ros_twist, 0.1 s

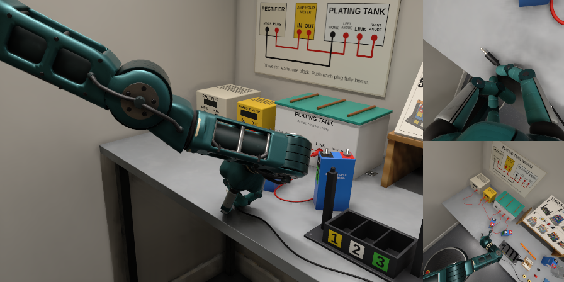R 460 -306 18, 29 37 -88, -41 -78 -47, 23, tips 0 29 107, 12 7 151, -14 8 151. Base. Camera -223 -572 437, 85 39 -35, 42 -91 0

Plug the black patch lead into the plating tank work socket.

twist: {linear: {x: 0.000, y: 0.000, z: 0.000}, angular: {x: 0.00, y: 0.00, z: 0.00}}
gripper: {position: 0.038}
thumb: {thumb_x: 0.000, thumb_y: 0.000, thumb_z: 0.000}
index: {index_x: 0.053, index_y: 0.030, index_z: 0.007}
middle: {middle_x: -0.016, middle_y: 0.010, middle_z: 0.005}
cmd_vel: {linear: {x: 0.000, y: 0.000}, angular: {z: 0.00}}
